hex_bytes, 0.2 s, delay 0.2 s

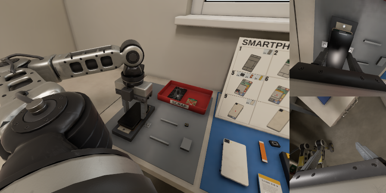R 403 226 -330, 0 100 0, 47 0 -88, 110. L -35 326 381, 0 100 0, 88 0 -47, 59. Base. Head 62 34. Camera 373, 0 56 83, 100 0 0

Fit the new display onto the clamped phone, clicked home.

8008008008008008000008137FF83B8008008008DA800800800800800
